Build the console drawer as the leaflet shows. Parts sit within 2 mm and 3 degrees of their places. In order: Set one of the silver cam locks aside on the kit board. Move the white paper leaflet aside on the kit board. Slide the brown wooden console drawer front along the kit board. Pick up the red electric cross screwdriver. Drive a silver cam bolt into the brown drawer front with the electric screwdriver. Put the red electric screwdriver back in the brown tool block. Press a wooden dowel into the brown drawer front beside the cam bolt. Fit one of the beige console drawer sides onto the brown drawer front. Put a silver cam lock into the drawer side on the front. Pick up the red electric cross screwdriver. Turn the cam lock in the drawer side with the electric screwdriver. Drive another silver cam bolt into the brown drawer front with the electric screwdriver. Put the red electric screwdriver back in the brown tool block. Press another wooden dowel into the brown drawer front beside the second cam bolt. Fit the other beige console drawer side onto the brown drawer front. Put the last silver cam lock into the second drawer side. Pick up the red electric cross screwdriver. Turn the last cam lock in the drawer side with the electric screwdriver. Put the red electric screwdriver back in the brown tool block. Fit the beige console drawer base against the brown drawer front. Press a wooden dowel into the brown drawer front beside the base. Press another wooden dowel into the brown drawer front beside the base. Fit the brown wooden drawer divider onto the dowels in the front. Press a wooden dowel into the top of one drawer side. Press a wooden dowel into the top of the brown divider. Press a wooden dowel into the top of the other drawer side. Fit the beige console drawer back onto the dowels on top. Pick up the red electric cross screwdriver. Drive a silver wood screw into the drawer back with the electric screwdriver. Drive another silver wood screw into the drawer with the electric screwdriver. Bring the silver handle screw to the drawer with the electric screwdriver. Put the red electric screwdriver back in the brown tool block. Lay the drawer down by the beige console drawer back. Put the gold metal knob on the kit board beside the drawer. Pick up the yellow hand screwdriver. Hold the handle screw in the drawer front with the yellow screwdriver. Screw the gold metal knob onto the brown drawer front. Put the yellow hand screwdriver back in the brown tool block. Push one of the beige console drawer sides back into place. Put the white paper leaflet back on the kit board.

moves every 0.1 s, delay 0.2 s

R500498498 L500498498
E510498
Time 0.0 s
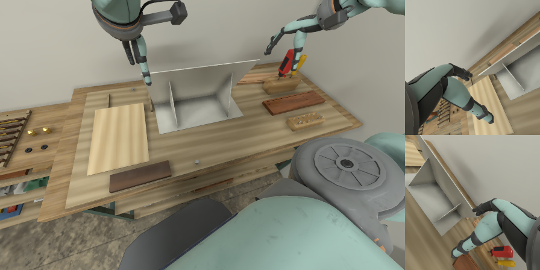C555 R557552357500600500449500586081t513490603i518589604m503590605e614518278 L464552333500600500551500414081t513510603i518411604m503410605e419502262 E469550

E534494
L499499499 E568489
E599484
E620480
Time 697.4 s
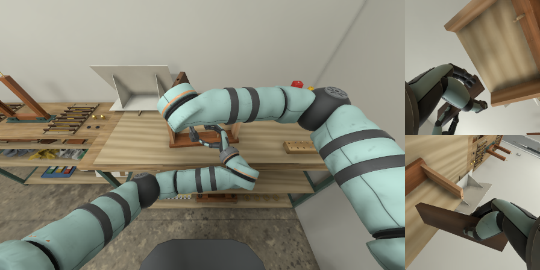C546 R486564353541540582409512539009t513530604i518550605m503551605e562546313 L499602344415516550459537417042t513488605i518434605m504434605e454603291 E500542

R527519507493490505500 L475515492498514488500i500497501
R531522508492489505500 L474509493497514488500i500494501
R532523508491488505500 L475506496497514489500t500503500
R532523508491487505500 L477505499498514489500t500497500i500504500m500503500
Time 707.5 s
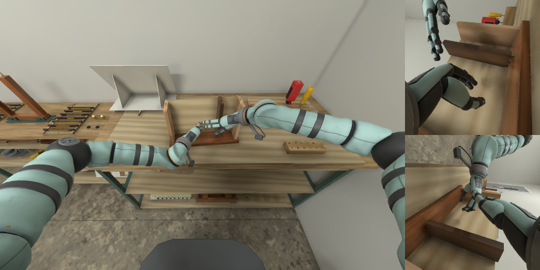C546 R520604367490570570401498487026t552584564i522618585m504626589e603562296 L490622373501557582438565456029t513482604i518440606m504440606e413576304 E500542

Rt482466507i496435511m501421474
Rt474464497i499456502m502447457
Rt480473494
Rt487484495i500495499
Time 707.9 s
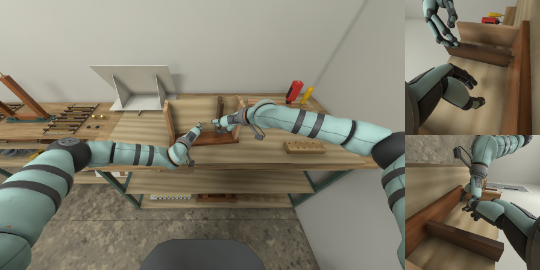C546 R520604367490570570401498487000t540566574i514564608m504555597e603562296 L490622373501557582438565456029t513482604i518440606m504440606e413576304 E500542

Rt494493498i500496499m500500495
R499498499499501500500t497498499m500500498
R499491503494503503500t498498499i500496499
R499483508489506507500
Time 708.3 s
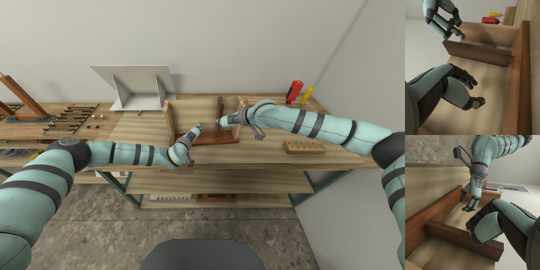C546 R520604367490570570401498488000t519539568i514543606m505537563e603561296 L490622373501557582438565456029t513482604i518440606m504440606e413576304 E500542

R499478510487508508500
R499478510486508508500
R498478510485508509500
R498478510485508509500
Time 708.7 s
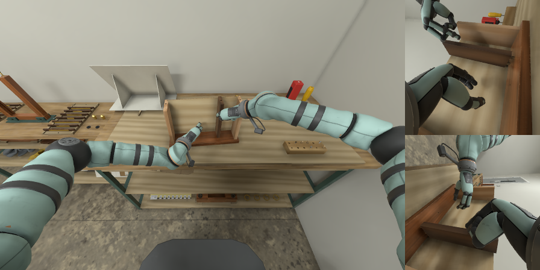C546 R519599370489579561401489496000t518537567i514541605m505537562e602558298 L490622373501557582438565456029t513482604i518440606m504440606e413576304 E500542

R499479510486507508500
R500479510486508508500
R499479510486508509500
R499479511486508509500
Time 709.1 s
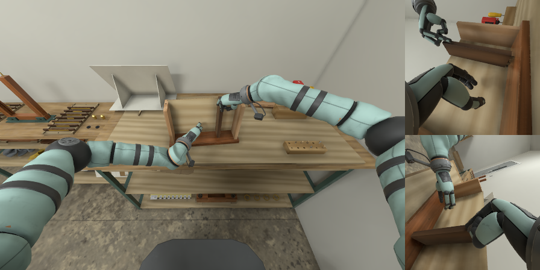C546 R519590374484589543403477512000t518537567i515540604m505537562e598555301 L490622373501557582438565456029t513482604i518440606m504440606e413576304 E500542

R500479511486508508500i500502501
R500479511486508508500
R499481511486508508500
R499485509487508508500
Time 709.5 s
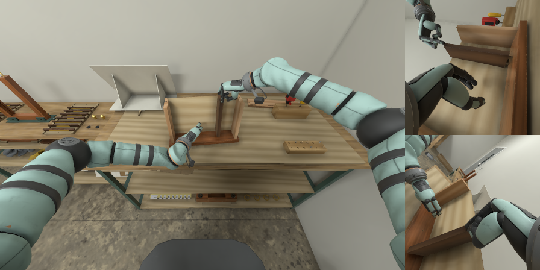C546 R519580379475594522410469531000t518537567i515540605m505537562e591551305 L490622373501557582438565456029t513482604i518440606m504440606e413576304 E500542

R499499506491506506500i499500500
R500512503495503503500e493506503
R500518500498501501500
R500516499
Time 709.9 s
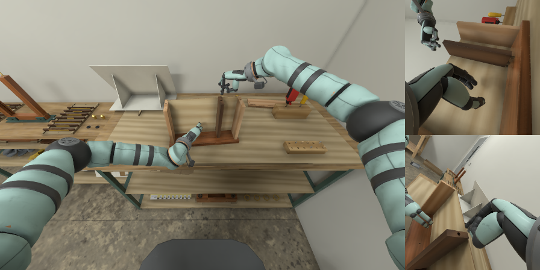C546 R518577383467594509417467545000t518537567i515540605m505537562e588551306 L490622373501557582438565456029t513482604i518440606m504440606e413576304 E500542

R500509499
R500502498
hold
Ri500499500
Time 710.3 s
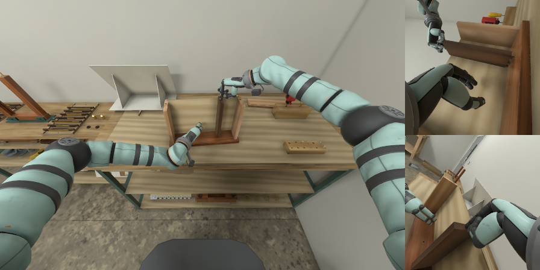C546 R518583383466594508418467546000t518537567i514540605m505537562e587553306 L490622373501557582438565456029t513482604i518440606m504440606e413576304 E500542

R500502500
R500505499
R499508499
R500510499
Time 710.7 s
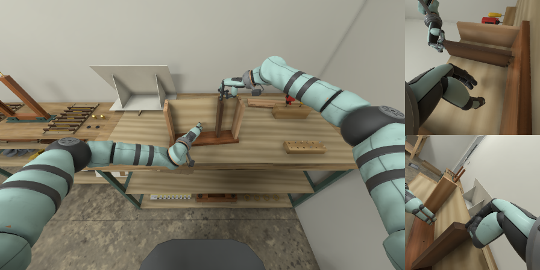C546 R518583383466594508418466546000t518537567i514541605m505537562e587554307 L490622373501557582438565456029t513482604i518440606m504440606e413576304 E500542

R500511499
R499512500i500498499
R499513500
R499513499i501497499
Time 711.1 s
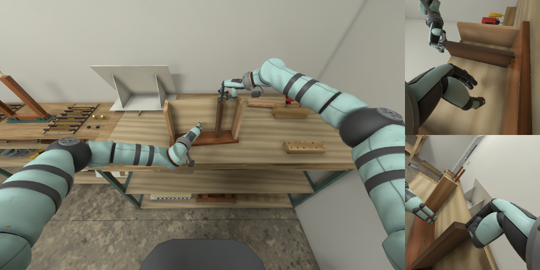C546 R518585384466594508418466546000t518537567i514542605m505537562e587555307 L490622374501557582438565456029t513482604i518440606m504440606e413576305 E500542

R499514499i500499500
R499515500
Ri500497499
R498514500i501496499
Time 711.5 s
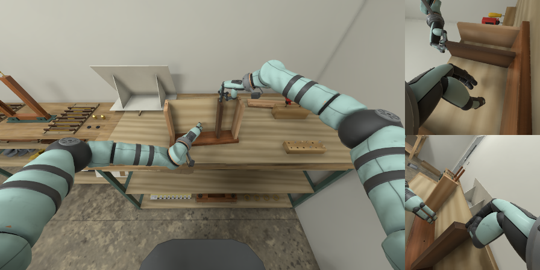C546 R518586384465593509418465546000t518537567i514542605m505537562e587556308 L490622374501557582438565456029t513482604i518440606m504440606e413576305 E500542

R498515500i501495498
R499516500
hold
R499516499
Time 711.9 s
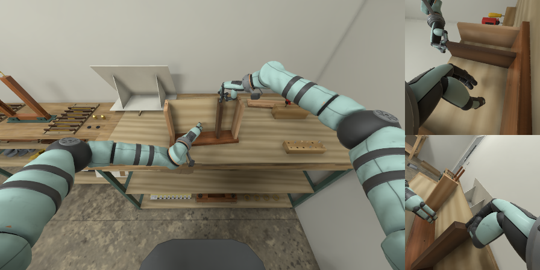C546 R518586384465593509419465546000t518537567i514541605m505537562e587556308 L490622374501557582438565456029t513482604i518440606m504440606e413576305 E500542

Ri501496499
hold
Ri500497499
hold
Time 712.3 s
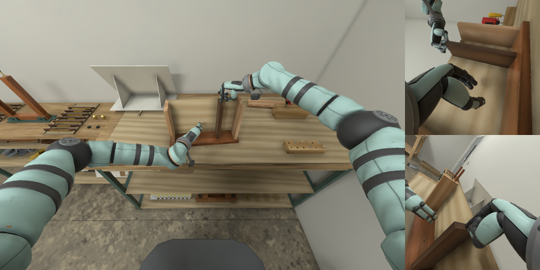C546 R518586384465593509419465546000t518537567i515541605m505537562e587557308 L490622374501557582438565456029t513482604i518440606m504440606e413576305 E500542

hold
R499503500 L494489499499499496500
R502490500 L489477497498498493500
R510477497499501498500i501494498 L485467495498497491500e478484495
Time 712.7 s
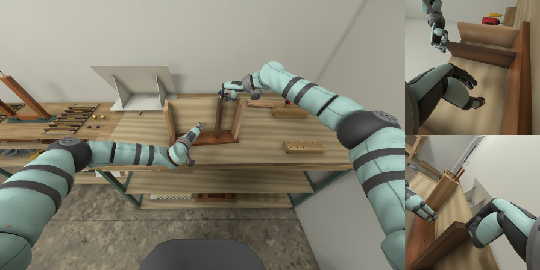C546 R518586384465593509419465546000t518537567i514542605m505537562e587557308 L489621374502557582438565456029t513482604i518440606m504440606e413576306 E500542

R520470490499503498500i500499500 L482459491498497490500e475480493
R533482483498506497500i500502501 L481456488497496489500e475480491
R543497480498508496500 L481456489497496489500e476481490
R547505481497508496500 L480457491497496489500e477480489
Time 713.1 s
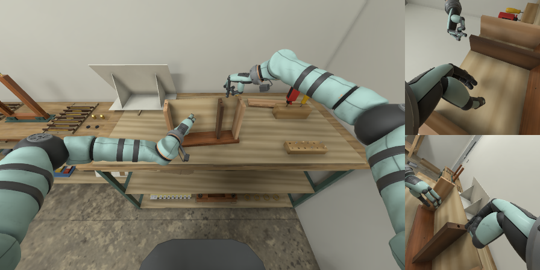C547 R525578380468594508419469550000t518537567i515538604m505537562e592551303 L483607370506560579450571450030t513482604i518440606m504440606e404570301 E500542

R547508483497507495500 L480458493497496488500e479480489
R546509483497507495500 L480458493497496488500e480478488
R546508482497508496500 L480458492497497489500
R545508481497508496500 L481460492497497490500
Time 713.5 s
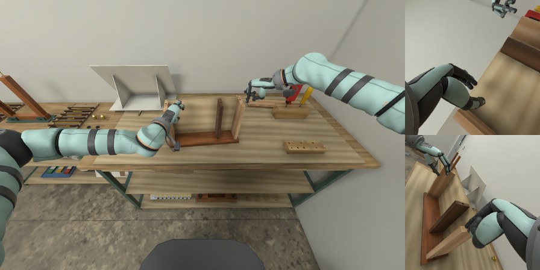C546 R546581373476597508424476560000t518537567i515540605m505537562e606547294 L474588367513563577467576444030t513482604i518440606m504440606e393560297 E500542

R545511481497508496500 L483465492497497491500
R545514482497508496500e516494478 L487473494498497493500
R544516483497507495500 L492482496499498495500
R543518484497507495500 L495491499
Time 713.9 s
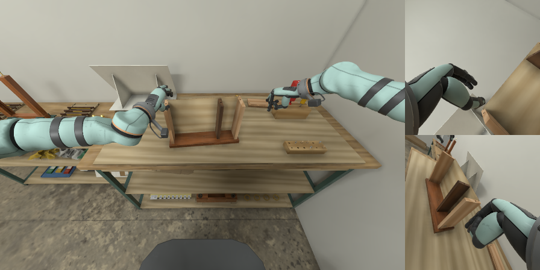C546 R566586366482598507431483570000t518537567i515540605m505537562e618545282 L466572363519564575480577439030t513482604i518440606m504440606e385552290 E500542

R541521484497507496500 L498497500500500499500
R541523484497507496500
R540524484497507496500
R539524484498507496500
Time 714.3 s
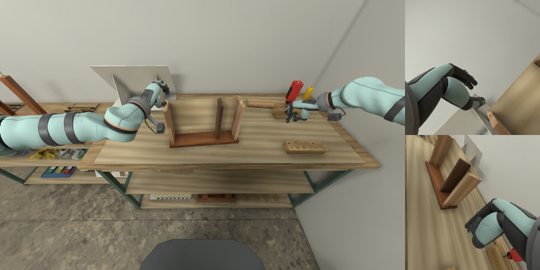C546 R588597358490599504439491579000t518537567i515540605m505537562e625544269 L465569363520564574484577438030t513482604i518440606m504440606e383549288 E500542

R539525484498507496500
R540525484497507496500
R539525485497507496500
R537523485498507496500
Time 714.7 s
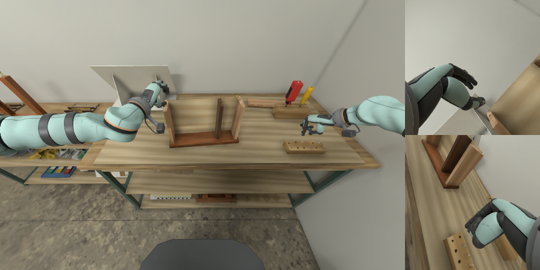C546 R604607352494600501447496585000t518537567i515540605m505537562e627545264 L465569363520564574484577438030t513482604i518440606m504440606e383550288 E500542

R533521486498506496500
R526516489499505497500
R517510493499504498500
R508504496
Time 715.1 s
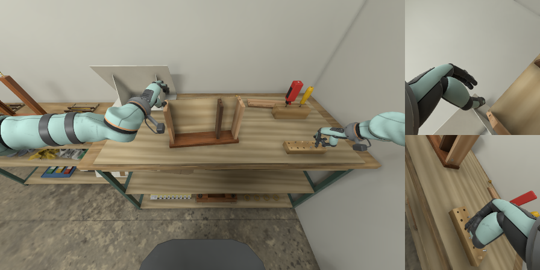C546 R620617346500600498455501589000t518537567i515540605m505537562e629547259 L465569363520564574484577438030t513482604i518440606m504440606e383550288 E500542

hold
hold
hold
hold
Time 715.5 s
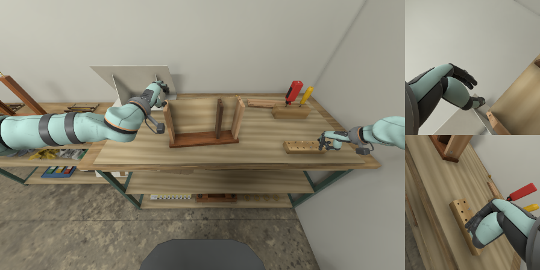C546 R623620345501600497457503590000t518537567i515540605m505537562e629548259 L465569363520564574484577438030t513482604i518440606m504440606e383550288 E500542

L499498498
L498498498
hold
R498498500
hold
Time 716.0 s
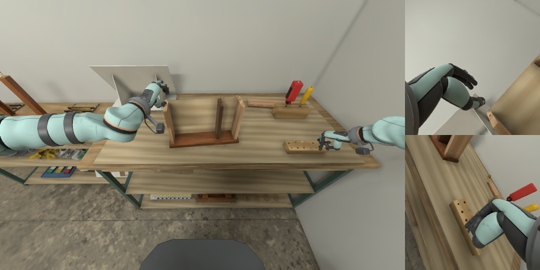C546 R623620345501600497457503590000t518537567i515540605m505537562e629548259 L464569363520564574484577438030t513482604i518440606m504440606e383549288 E500542

R499498499
B501500500
B509501500
B523502500
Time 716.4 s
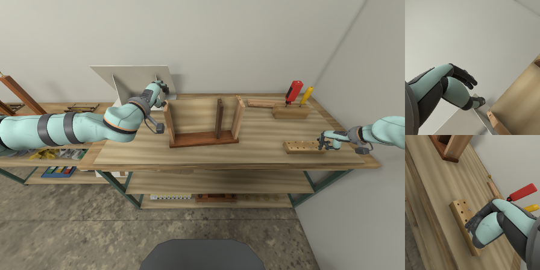C546 R623620346501600497457503590000t518537567i515540605m505537562e629548259 L464569363520564574484577438030t513482604i518440606m504440606e383549288 E500542

B535503501
B540503501
B537503500
B525502500
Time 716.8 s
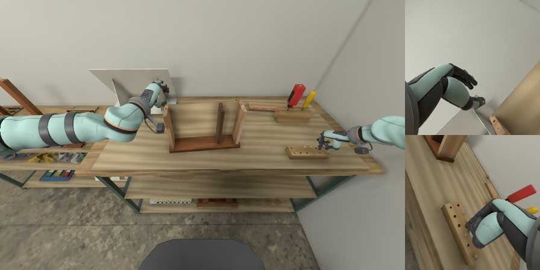C546 R623619347501600498457502590000t518537567i515540605m505537562e629548259 L464569364520564575484577438030t513482604i518440606m504440606e383550288 E500542

B510501500
hold
hold
hold
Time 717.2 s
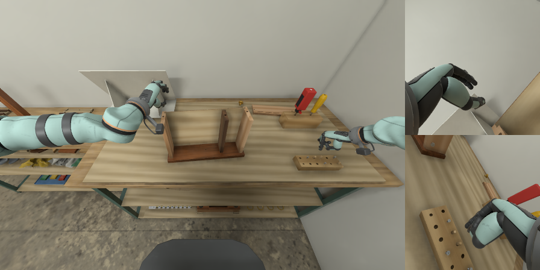C547 R623619344501600497457503590000t518537567i515540605m505537562e629547255 L464569361520564574484577438030t513482604i518440606m504440606e382549286 E500542

hold
hold
hold
hold
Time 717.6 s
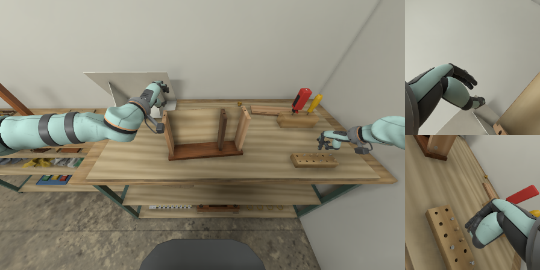C546 R623620346501600497457503590000t518537567i515540605m505537562e629548260 L464569364520564574484577438030t513482604i518440606m504440606e383550289 E500542

hold
hold
Ri499501500
Rt500500510i499510503m500500506
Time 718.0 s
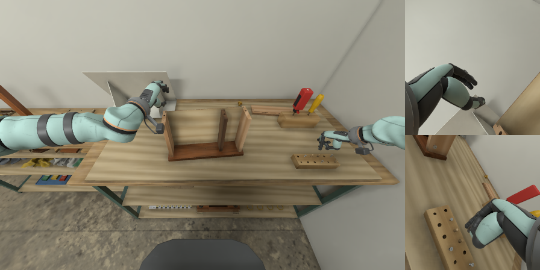C546 R623619345501600498457502590000t518537567i515540605m505537562e629548259 L464569363520564574484577438030t513482604i518440606m504440606e383549288 E500542

Rt498490528i499527504m499505521
Rt496468536i502539502m498525538
Rt496457526i503538497m498544535
Rt497462510i504525496m498544521
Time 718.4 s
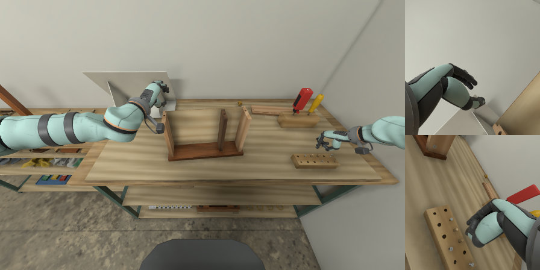C546 R623620346501600497457503590000t517534585i513557608m505538576e629548259 L464569363520564574484577438030t513482604i518440606m504440606e383549288 E500542

Rt499477500m501532506
Rm501516500
Rt500496499
Rm500503500
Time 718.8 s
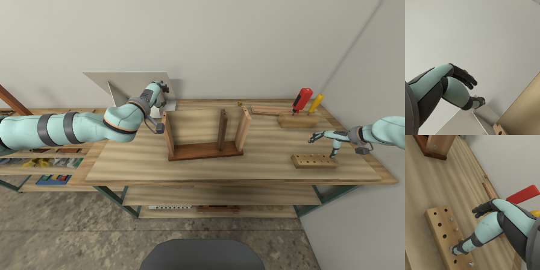C546 R623619346501600498457503590081t513492604i517587605m503585606e629548259 L464569363520564574484577438030t513482604i518440606m504440606e383549288 E500542

R498500499501497500500t500509501i500494501m500493500
R496503498502493501500t500515501i500488501m500487500
R496507498502493501500t500515501i500488500
R498511499502496500500t500512500i500490500m500488500
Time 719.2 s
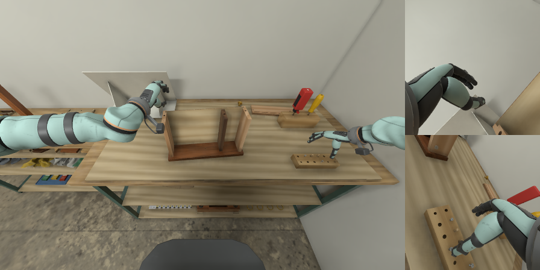C546 R623620346501600498454502589078t513494604i518585605m503585605e629548259 L464569363520564574484577438030t513482604i518440606m504440606e383549288 E500542

R499510499t500512500i500489500m500488500
Rt500513500i500488500m500488500
Rt500513500i500489500m500488500
Rt500511500i500488500m500488500
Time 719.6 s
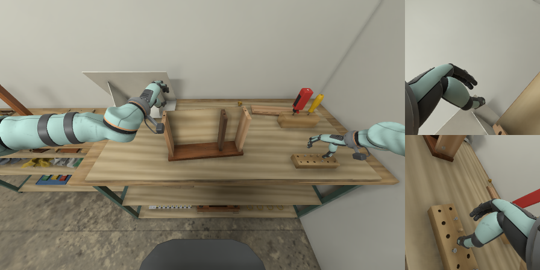C546 R622625345500600500450500586047t513511605i518570606m504570605e629552260 L464569363520564574484577438030t513482604i518440606m504440606e383549288 E500542

Rt500504500i500494500m500494500
Rt500509498i500492498m500497499
Rt500501500i500496500m500498500
Rt500503499i500497499m500498500
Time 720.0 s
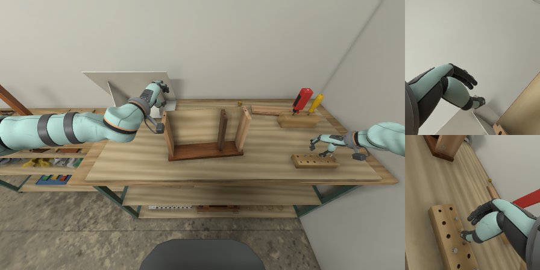C546 R622625345500600500450500587024t513522605i518558606m504558605e629552260 L464569363520564574484577438030t513482604i518440606m504440606e383549288 E500542

Rt501515495i500490497m500494498
Rt500500501i500499500m500498500
Rt500505499i500497500m500498500
Rt501514494i499491497m500494498
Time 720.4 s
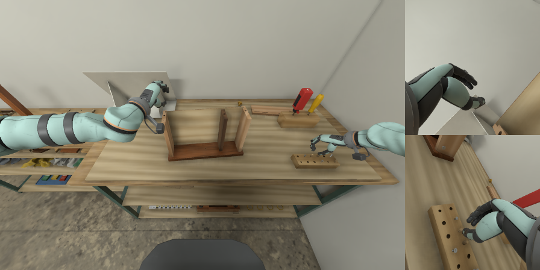C546 R622625345500600500450500587008t513531602i518550603m504554604e629552260 L464569363520564574484577438030t513482604i518440606m504440606e383549288 E500542

R499500499t500496501i500503501m500500501
R500509500500499500500m500501501
R500516500
R500517500
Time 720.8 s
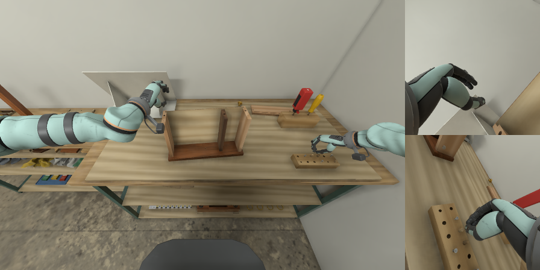C546 R622626346500600500450500586004t513534602i517549604m504552604e629552260 L464569363520564574484577438030t513482604i518440606m504440606e383549288 E500542

R499513499
R499506499500500500500
hold
R499498499
